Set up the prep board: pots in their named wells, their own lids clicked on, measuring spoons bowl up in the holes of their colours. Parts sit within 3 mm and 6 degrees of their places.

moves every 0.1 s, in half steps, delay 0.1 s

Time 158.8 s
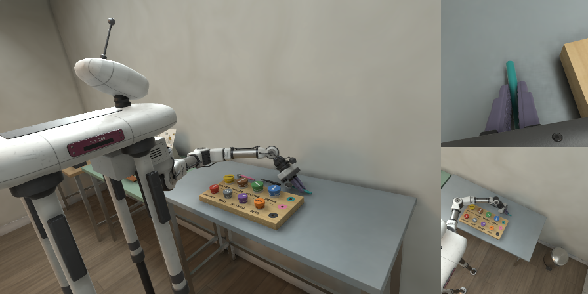C518 R574655523546577455429502429010e458606564

R484460486530524500500
R484468486532524501500
R484476486532524501500
R484482486530524500500e515446493
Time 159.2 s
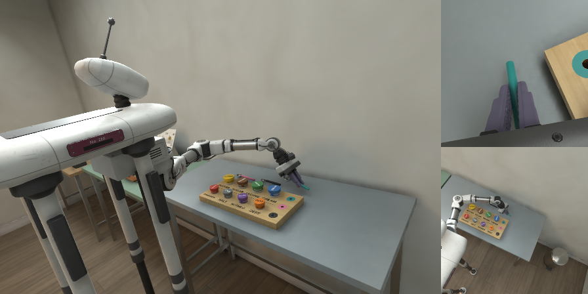C518 R571647520540584464419514442010e460596564

R484486486530526500500
R484488486532526501500
R485488488532524501500
R485490488532524501500
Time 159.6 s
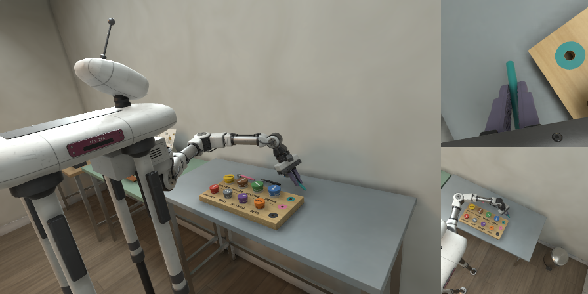C518 R568643517535591476411524462010e463586562

R485490488530524500500
R484492486530524500500
R485492488532524501500e514456484
R486494486532524501500e515456482
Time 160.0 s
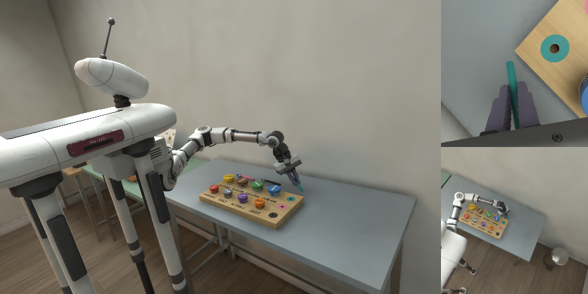C518 R565641515532594491406530483010e466579560

R487492489532524501500e515462482
R487494489530524500500e512468483
R487492489530524500500e514462479
R486494486532524501500
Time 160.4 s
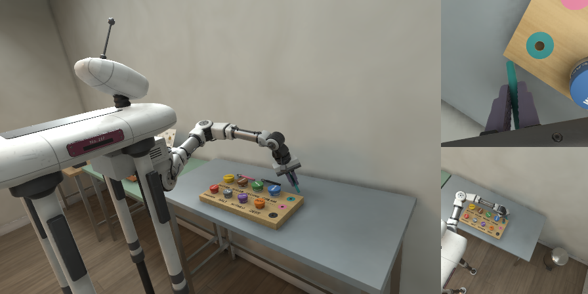C518 R563640512531595506405531506010e469571557

R486494486532524501500
R488494487532526501500e514486486
R487494489530526500500e514502490
R487494489530524500500e514500490
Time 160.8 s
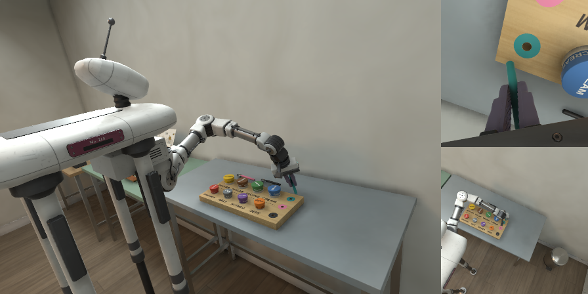C518 R560638509533592521408526528010e472565553

R487496489530524500500e517500487
R488496487532524501500e519504488
R490498486532524501500e519502488
R490498488532524501500e517502489
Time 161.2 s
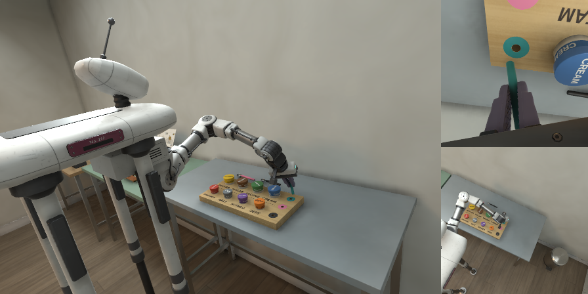C518 R558637507537586534414518548010e475566551

R490500488530524500500e515512493
R490504488528522499500
R493508489522518499500
R495508492517514500500
